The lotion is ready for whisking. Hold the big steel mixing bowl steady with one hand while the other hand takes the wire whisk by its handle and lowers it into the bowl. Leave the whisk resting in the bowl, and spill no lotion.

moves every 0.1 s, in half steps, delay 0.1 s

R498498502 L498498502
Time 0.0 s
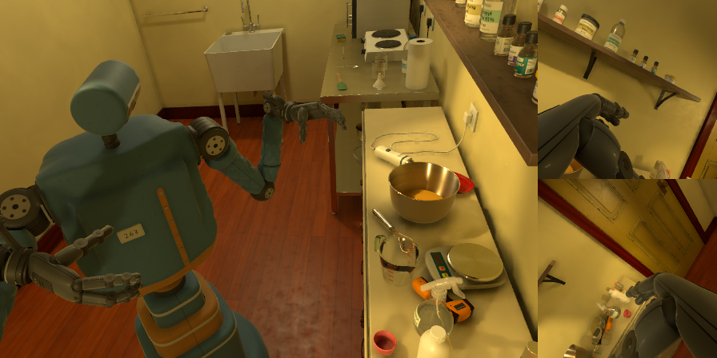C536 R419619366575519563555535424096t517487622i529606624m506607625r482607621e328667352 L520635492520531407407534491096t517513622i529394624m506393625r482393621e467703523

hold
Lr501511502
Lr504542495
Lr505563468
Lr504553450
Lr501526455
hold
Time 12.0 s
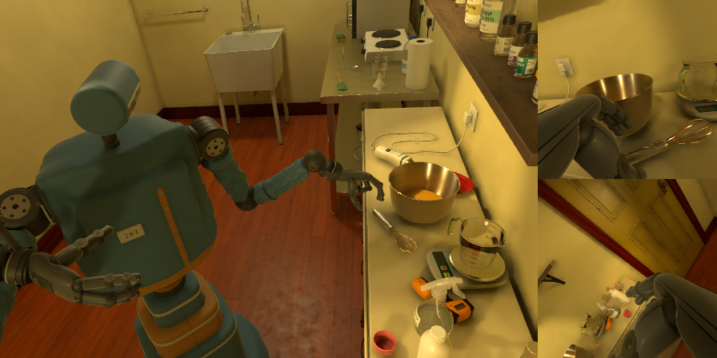C536 R419619366575520563555535424096t517487622i529606624m506607625r482607621e328667352 L555703490532586460407521469055t516489624i527417624m506417625r487460567e452709519

L509520493t500495500i499505500m500505500
L521542488
L531558483t500495500i499505500m500505500
L535560483t500496500i500505500m500505500
L531550487t500496500i500504500m500505500
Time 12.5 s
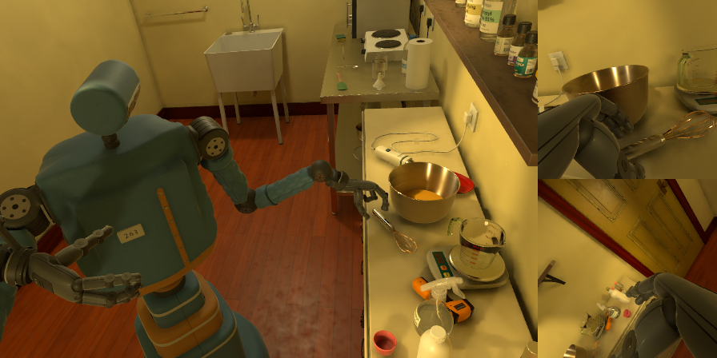C536 R419619366575520563555535424096t517487622i529606624m506607625r482607621e328667352 L561715487532586460407521469044t517484624i526423624m506423625r487460567e453710515

L524534494t500496500i500504500m500505500
L514514499t500496500i500504500m500505500
L506502501t500496500i500504500m500505500
Lt500496500i500504500m500505500
L500498502t500496500i500504500m500505500
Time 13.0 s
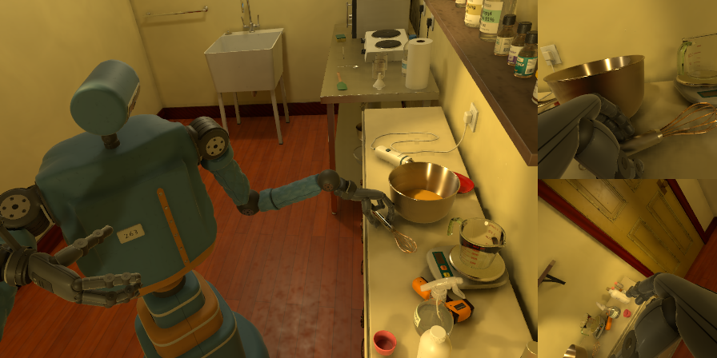C536 R419619366575520563555535424096t517487622i529606624m506607625r482607621e328667352 L565720486532586461407521469032t517478624i526429624m506431625r487460567e455710514

Lt500496500i500504500m500505500
Lt500496500i500504500m500505500
Lt500496500i500504500m500505500
Lt500496500i500504500m500505500
Lt500496500i500504500m500505500
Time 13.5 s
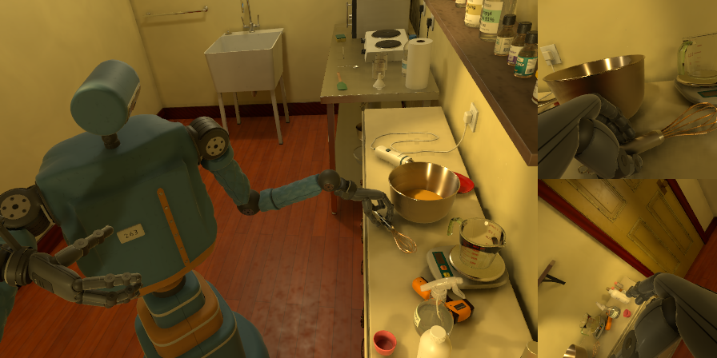C536 R419619366575520563555535424096t517487622i529606624m506607625r482607621e328667352 L565720486532586461407521469020t517473624i525435624m506438625r487460567e455710514

Lt499500500i500504500m500501500
Li500504500
L498494502i500504500
L490478505t500495499i500500499m500503499
L481460510500504500500t501488497i500502499m500506498r500500498
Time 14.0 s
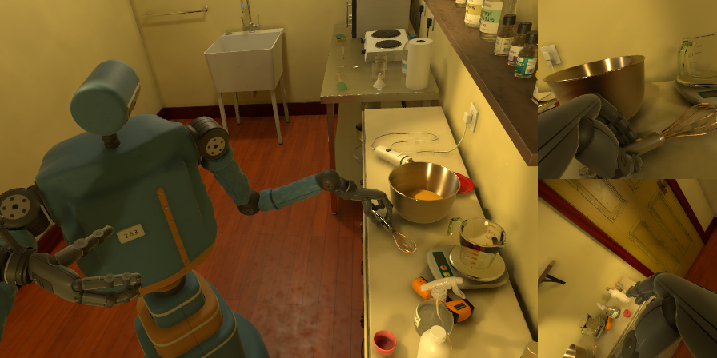C536 R419619366575520563555535424096t517487622i529606624m506607625r482607621e328667352 L565718486532586461407521469017t516473624i525440624m506439625r487460567e455710514

L472448519500508500500t502484496i500504498m500508497r500500497
L468446525500512500500t502485496i500506499m500507497
L478464518t501491497r500500497
Lt499506503i500499502m500501502r500500503
Lt499506504i500500502
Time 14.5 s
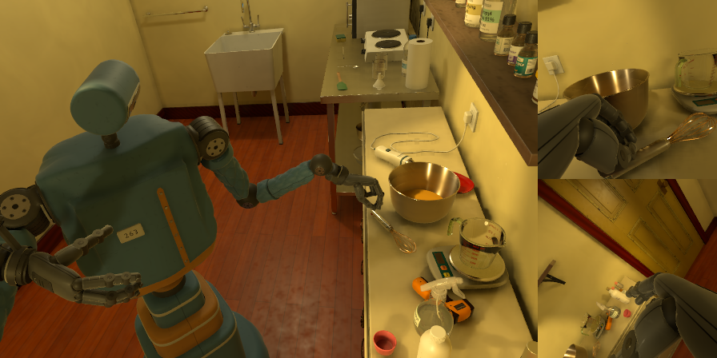C536 R419619366575520563555535424096t517487622i529606624m506607625r482607621e328667352 L559709490530586459405521475000t518458620i524444624m506447622r487460563e454708521

Lt499505503i500502501m500501502
L498496500t499498501i500505500m500502501
Lt500495500i500505499
Lt500501500i500499500m500495500
L500502500t500508500i501491500m500489500
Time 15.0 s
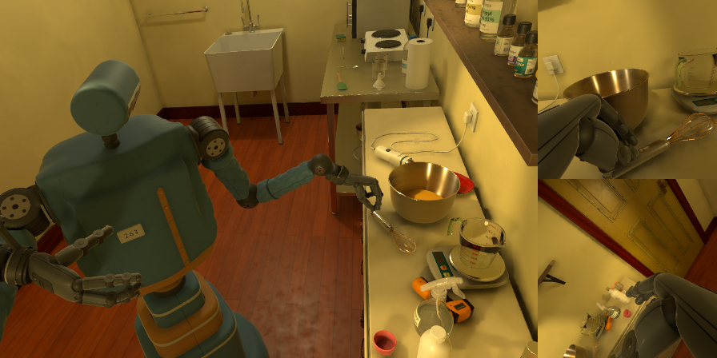C536 R419619366575520563555535424096t517487622i529606624m506607625r482607621e328667352 L559709490530586459405521475000t517461624i524447624m506448625r487459567e454708521

L504504496500498502500t500514500i501485500m500484500
L505508491502496502500t500516500i502483500m500484500
L507510491502496502500
L507514491502496504500
L509516489502494504500
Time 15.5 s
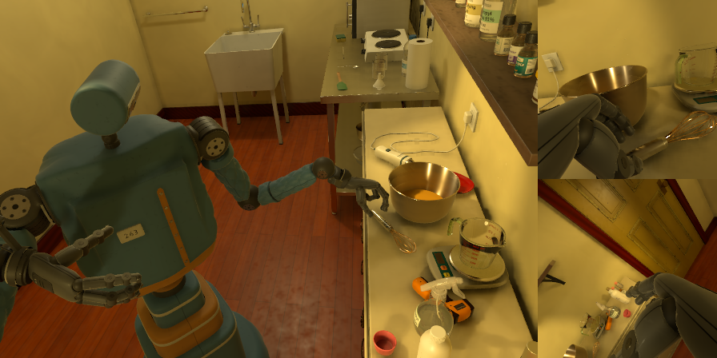C536 R419619366575520563555535424096t517487622i529606624m506607625r482607621e328667352 L561711488529587460406519473032t517477624i526429625m506429624r487459567e455708519

L511520487504494504500
L511524489505494506500
L509522491502496504500
L508522495502496502500
L504516498502496502500
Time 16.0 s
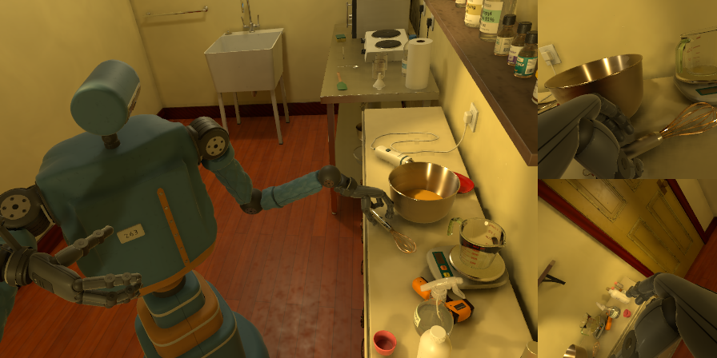C536 R419619366575520563555535424096t517487622i529606624m506607625r482607621e328667352 L564718485527589465406516469034t517479623i526428625m506428624r487459567e457709514

L502510500
L500506500
hold
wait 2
Lt500496500i500504500m500504500
Lt500495500i500505500m500505500
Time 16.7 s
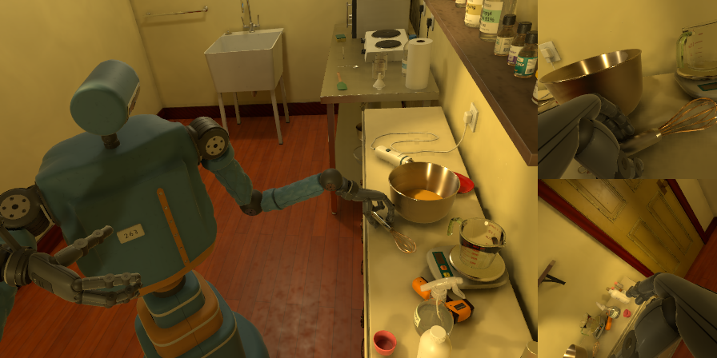C536 R419619366575520563555535424096t517487622i529606624m506607625r482607621e328667352 L564720485527590466407516468033t517478623i526428625m506429624r487459567e458709512

Lm500505500
Lt499496500i500505500m500505500
Lt499496500i500505500m500505500
Li500505500m500505500
Lt499496500i500505500m500505500
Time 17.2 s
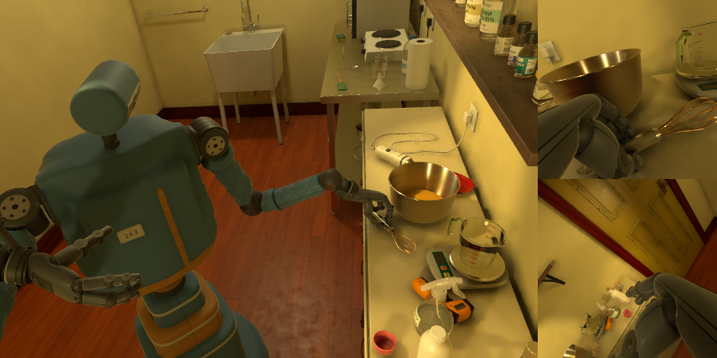C536 R419619366575519563555535424096t517487622i529606624m506607625r482607621e328667352 L564720485527590466407516468020t517472623i525435625m506436625r487459567e458709512

Lt500499500i500501500m500505500
Lt500498499i500502499m500501499
Lt500490497i500505498m500504498r500500498
Lt501482494i499509497m500507496r500500497
L498498502t501479494i499510497m500509496
L498494502t501485496i499508498m500507497r500500497
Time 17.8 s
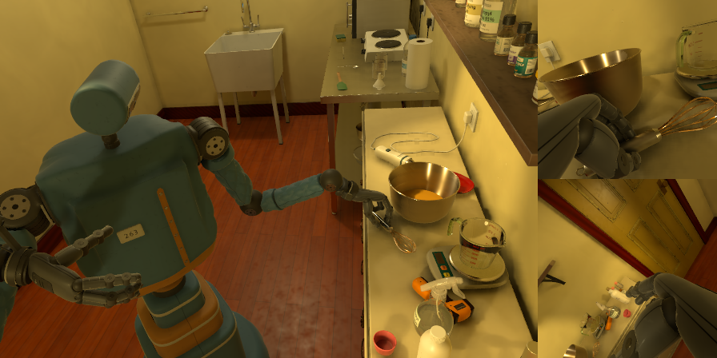C536 R419619366575520563555535424096t517487622i529606624m506607625r482607621e328667352 L564721485527590466407516468015t517470623i525438624m506439624r487459564e457709512

L498484502t501487497i499507498m500506498r500500497
L494472505
L489462509500504500500r500500497
L483454514500506500500t502486496m500507497
L478454518500508500500t502484495i499509497r500500497
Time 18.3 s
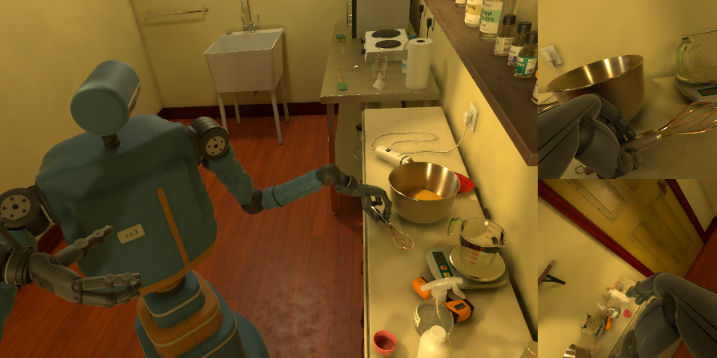C536 R419619366575520563555535424096t517487622i529606624m506607625r482607621e328667352 L562714487526590465406516470015t517470623i525438624m506439624r487459560e458709515

L478462518500510500500t502482494i499510497m500509496r500499497
L487478511t502481494
hold
Lr500499499
hold
L495496511498502500500
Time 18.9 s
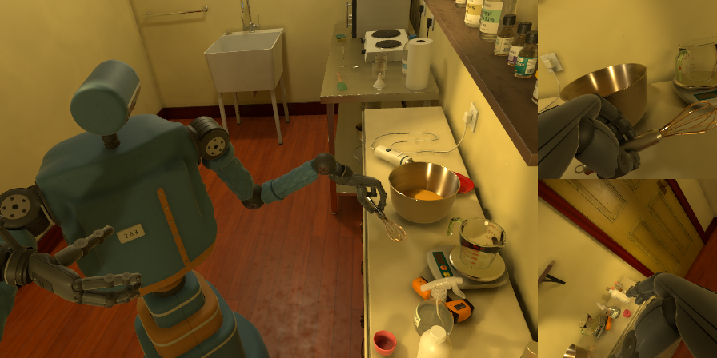C536 R419619366575520563555535424096t517487622i529606624m506607625r482607621e328667352 L560709489525590464405516474015t517470623i525438625m506439624r487458557e458708519

L489496533498504500500
L485498560498506500500
L485498582498508498500
L489498595498510498500
L495500601498510500500
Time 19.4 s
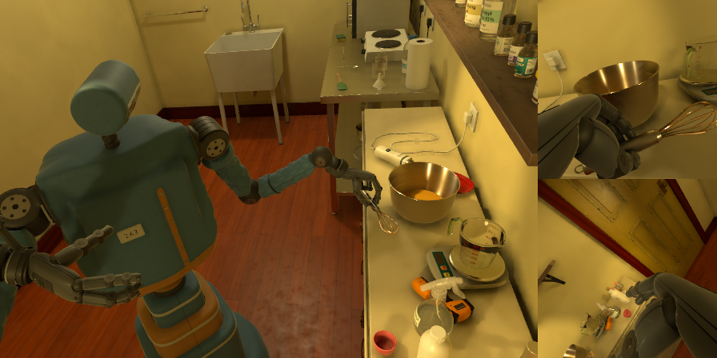C536 R419619366575520563555535424096t517487622i529606624m506607625r482607621e328667352 L557709503523589462403516479015t517470623i525438625m506439624r486458557e453705530

L505500602498510500500
L513500603498510500500
L519500601498510498500
L525500596498510498500
L528502592498508500500
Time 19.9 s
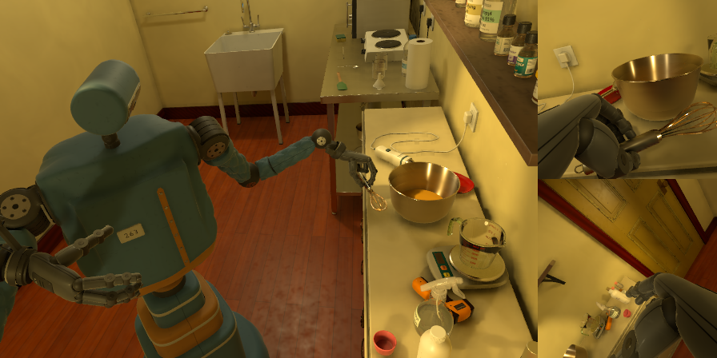C536 R419619366575520563555535424096t517487622i529606624m506607625r482607621e328667352 L560710531519589457402515489015t517470623i525438625m506439624r486458557e456696543

L532502583498508500500
L531504574498508498500
L530508564500508498500
L529514554500506500500
L526518540500504500500
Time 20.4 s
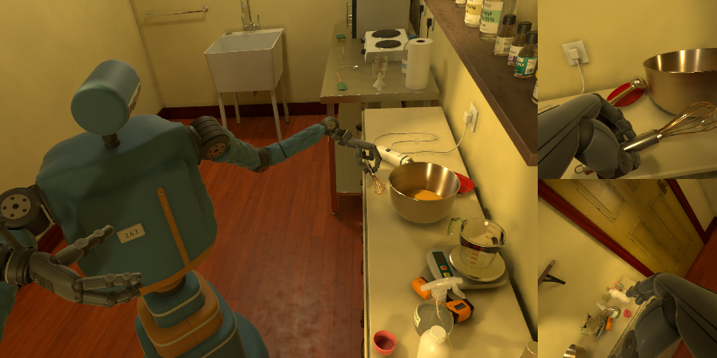C536 R419619366575520563555535424096t517487622i529606624m506607625r482607621e328667352 L569712549516588454401516496015t517470623i525438625m506439624r486458557e466687548

L519520528500504500500
L514520517
L509520509
L505520506t503481494
L500514502
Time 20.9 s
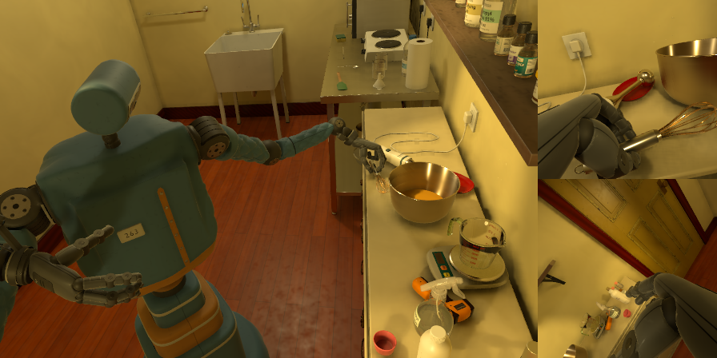C536 R419619366575520563555535424096t517487622i529606624m506607625r482607621e328667352 L574718556514587453401515499015t517470623i525438625m506439624r486458557e475682548

L498504500
hold
hold
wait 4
Lt502488497i499506498m500505498
Lt500498500i500501500m500501500
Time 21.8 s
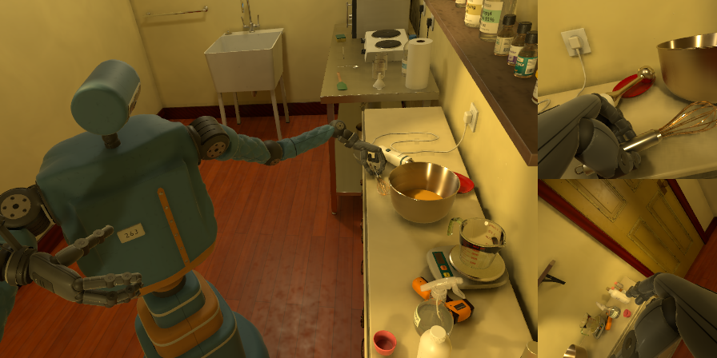C536 R419619366575520563555535424096t517487622i529606624m506607625r482607621e328667352 L575720557514587454401515499015t517470623i525438625m506439624r486458557e476682547

Lt500501500i500499500m500499500
Lt500501500i500498500m500498500
L496496498t500502500i500498500m500498500
Lt500502500i500497500m500498500
L498496500t500507500i501493500m500492500r500501503
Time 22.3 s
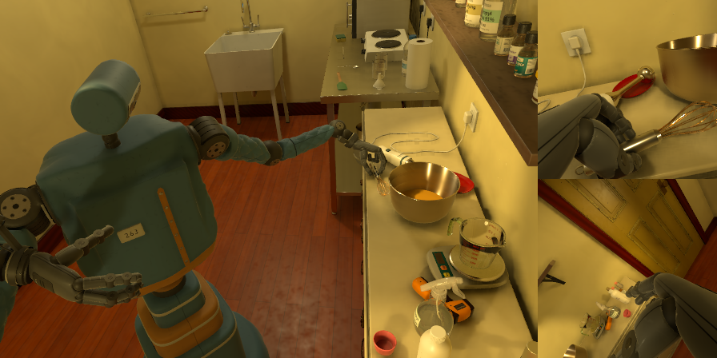C536 R419619366575520563555535424096t517487622i529606624m506607625r482607621e328667352 L575720556514587454401515499021t517473624i525435625m506436625r486458557e476682547

Lt500510500i501489500m500488500r500501505
Lt500509500r500501505
Lt500508500r500501506
Lt499506500r500501505
Lt499505500m500499500
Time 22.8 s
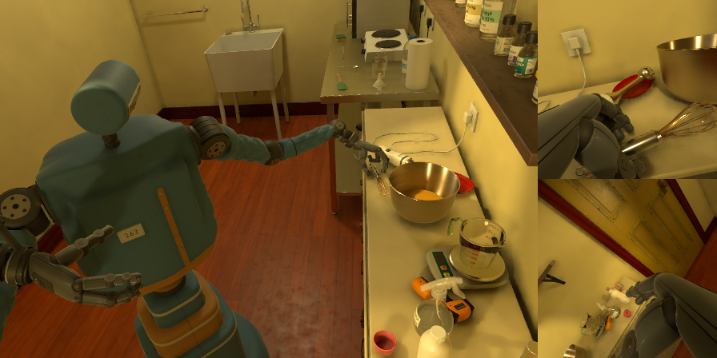C536 R419619366575520563555535424096t517487622i529606624m506607625r482607621e328667352 L575720556514587454401515499041t517482623i526424625m506425625r487459563e476682547

Lt499504500r500500502
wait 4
Lt499502500
L496490500
L494468499
L489444493502496498500t499499501
L484426481505488493500t500498500
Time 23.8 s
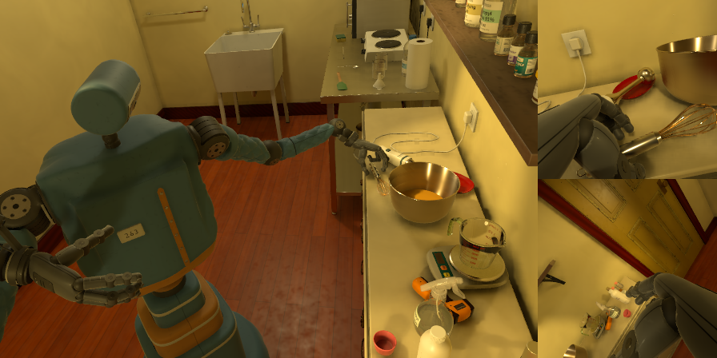C536 R420619366575520563555535424096t517487622i529606624m506607625r482607621e328667352 L574718556514588454401515499044t517485623i526424625m506424625r487460566e475682548

L479418470509480493500
L478422456511474491500
L479430442513472489500
L482438433513470489500
L485444427511470489500
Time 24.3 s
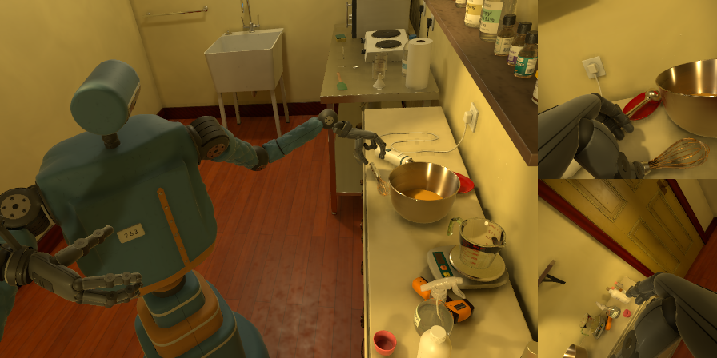C536 R419619366575520563555535424096t517487622i529606624m506607625r482607621e328667352 L570699547528590467404523481042t516483623i526424625m506424625r487460566e462688549

L489452421513470489500
L492456414513468491500
L498460410513468491500
L504464407513470489500
L509470403513470489500
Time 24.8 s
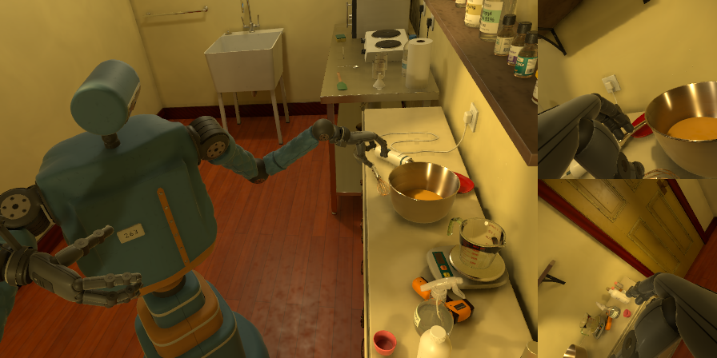C536 R419619366575520563555535424096t517487622i529606624m506607625r482607621e328667352 L568686525543589489416536458042t516483623i526424625m506424625r487460566e464696539

L515476400515468489500
L521484400515468491500
L527492399513470491500
L531496399513472491500
L535502402513476491500
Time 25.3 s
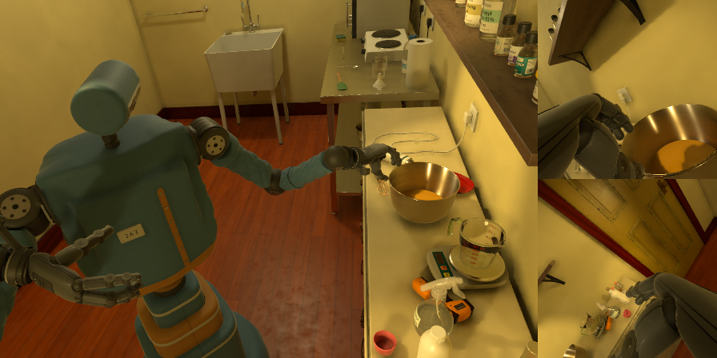C536 R419619366575520563555535424096t517487622i529606624m506607625r482607621e328667352 L575682496552584517438551440042t516483623i526424625m506424625r487460566e485695514

L534506413511478493500e548478411
L530506431507482493500e537478424
L517502462504492496500
hold
hold
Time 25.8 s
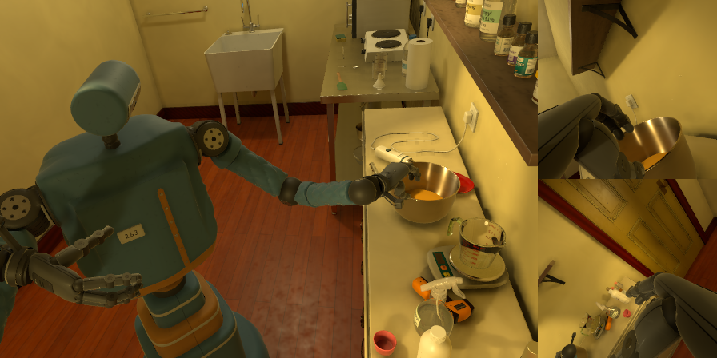C536 R419619366575520563555535424096t517487622i529606624m506607625r482607621e328667351 L582683479552579532451559436042t516483623i526424625m506424625r487460566e493691499

hold
L498510502t500497500i500504500m500504500
L498524502t500496500i499505500m500505500
L500536502t500496500i499505500m500505500
L500540504t500496500i499506500m500505500
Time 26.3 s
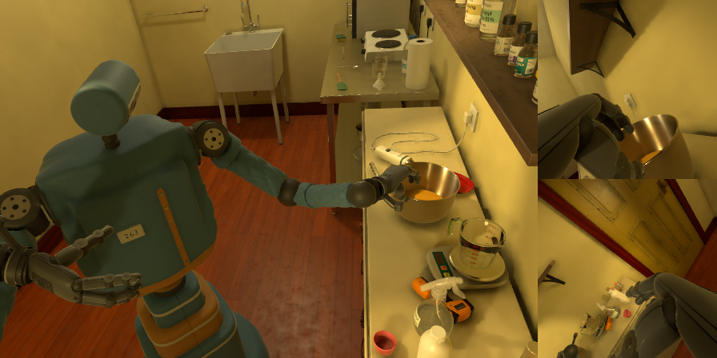C536 R419619366575520563555535424096t517487622i529606624m506607625r482607621e328667351 L582687479553579532451559436036t517480623i526428625m506428625r487460566e491693499

L498538504t500496500i499506500m500505500
L498532504i499506500m500505500
L500524502t500496500i499506500m500505500
L500518502t500496500i499506500m500505500
L498510502t500496500i499506500m500505500
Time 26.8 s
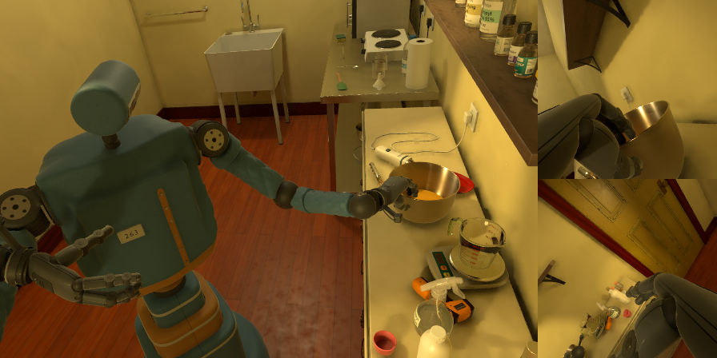C536 R419619366575520563555535424096t517487622i529606624m506607625r482607621e328667351 L583696479553579532451559436023t517475623i525436625m506435625r487460566e488695500

Lt500496500i499506500m500505500
Lt500496500i499506500m500505500
Lt500496500i500502499m500505500
Lt500496500i500501499m500505500
Lt500495500m500506500
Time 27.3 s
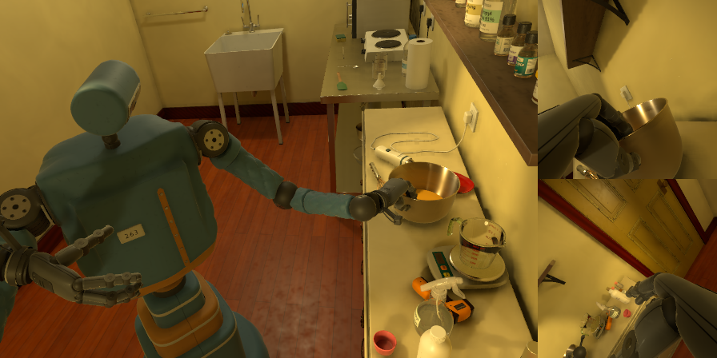C536 R419619366575520563555535424096t517487622i529606624m506607625r482607621e328667351 L583697480553579532451559436012t517470623i525441626m506442625r487460566e488695500

Lt500495500m500501499
Lt500495500m500500499
Lt500495500
L496496498t500496500
L491496495t500496500
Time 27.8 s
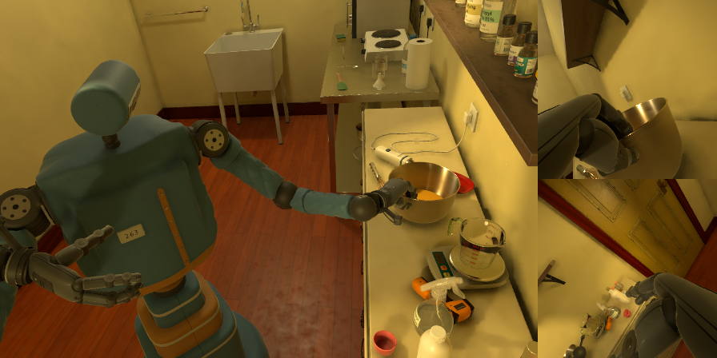C536 R419619366575520563555535424096t517487622i529606624m506607625r482607621e328667351 L583698480553579532451559436004t517463624i525441625m506443625r487460566e488695500

L485496489t500496500
L476496482t501489496i499508498m500507497r500500499
L470496475t503477489i499515494m500514493r500500497
L465494469t505469482i498520491m500519489e493504487
L463494463t505471484m500518490r500500497e494504482
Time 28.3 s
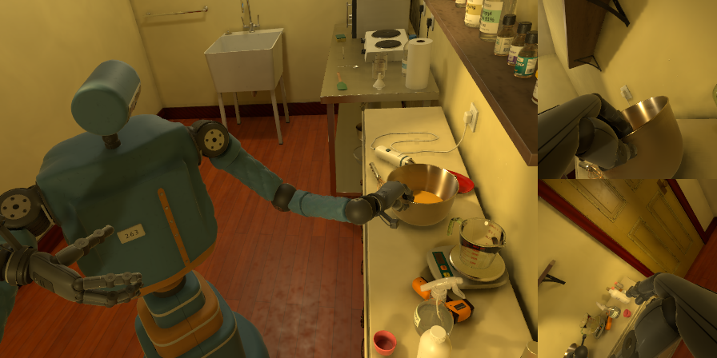C536 R419619366575520563555535424096t517487622i529606624m506607625r482607621e328667352 L578698475553579532451559436000t517457622i525442625m506443625r487460565e486697498

L461494463m500519490r500500497
L461494463i498519492
L463494463r500500497e481512466
L462494461r500500497e474516454
L462494461e469516451
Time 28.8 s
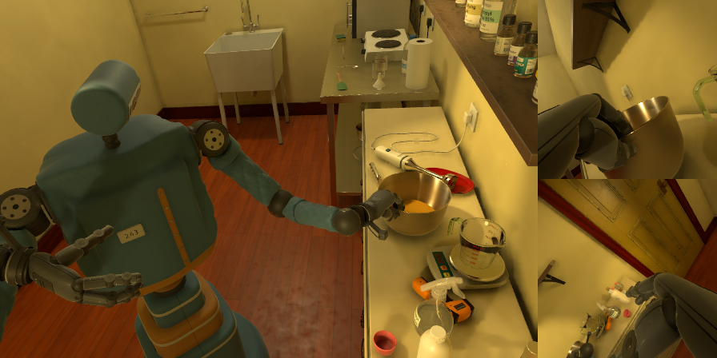C536 R419619366575520563555535424096t517487622i529606624m506607625r482607621e328667352 L569698466552579531450558436000t517456622i524442625m506443625r487459561e483699493

L462494461m500518489r500499498e467514451
L464494461e467512449
L466496461e467508451
L469496465r500499499e476504460
L473496470
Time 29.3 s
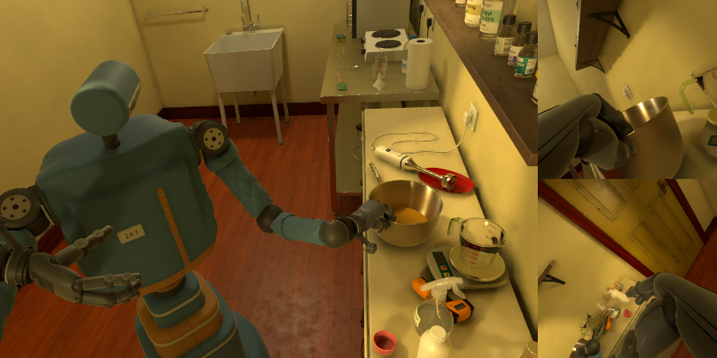C536 R419619366575520563555535424096t517487622i529606624m506607625r482607621e328667352 L559698455552579531450558436000t517456622i524442625m506444625r487458558e473703479

L480494476
L484494481
L489496489
hold
hold
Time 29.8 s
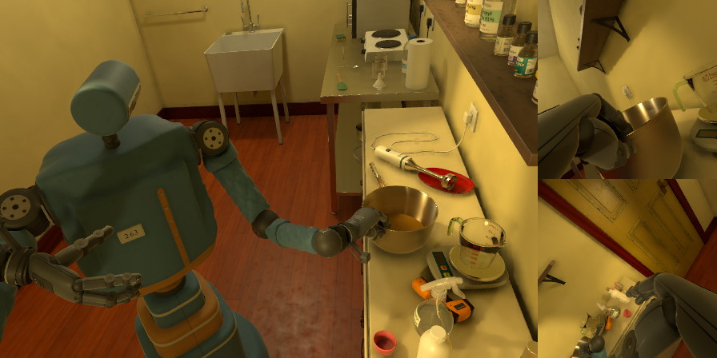C536 R419619366575520563555535424096t517487622i529606624m506607625r482607621e328667352 L555698449552579531450558436000t517456622i524442625m506444625r487458557e471703476

hold
hold
Lt504478490i499516494m500515492r500499499
L501496506t503482492i499514495m500513493
hold
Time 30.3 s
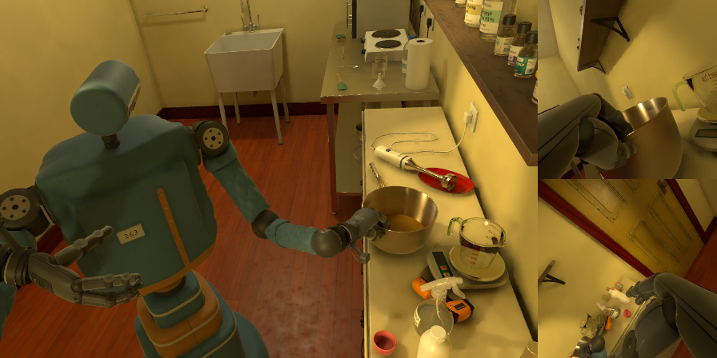C536 R419619366575519563555535424096t517487622i529606624m506607625r482607621e328667352 L555698449552579531450558436000t517457622i524442625m506444625r486457557e471703476

Lt503479490i499514494m500514492
Lt503481491m500513493
hold
L498496502i499513495
L493496495
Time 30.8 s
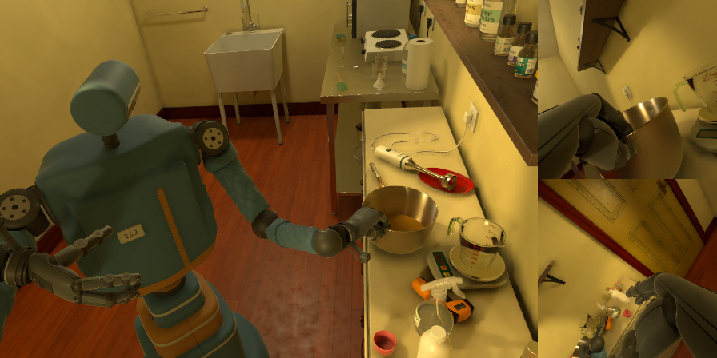C536 R419619366575520563555535424096t517487622i529606624m506607625r482607621e328667352 L555698450552579531451558436000t517458622i524443625m506445625r486457556e471703476

L489496487
L482496478t503479490i499514494m500514492
L475496470t504476488i499516493m500515491
L470496463t504473486i499518492m500517490
L468496457t505472486i498519492
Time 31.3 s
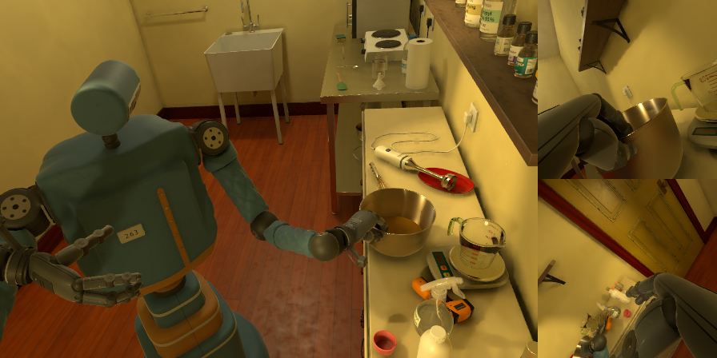C536 R419619366575520563555535424096t517487622i529606624m506607625r482607621e328667352 L552698446552579532451559436000t517457622i524442625m506444625r486457556e470703473

L468494455
L468494453
L470496453
L470496455
L472494454
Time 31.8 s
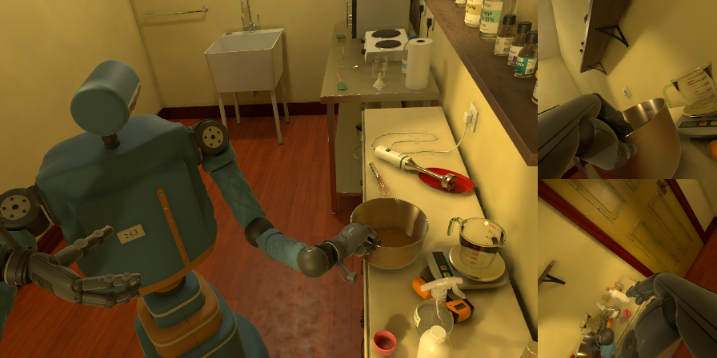C536 R419619366575520563555535424096t517487622i529606624m506607625r482607621e328667352 L544698432552579532451558436000t517457622i524442625m506445625r486457556e465701463

L472496454
L474496454
L476496456
L478494460
L481496468e502484476
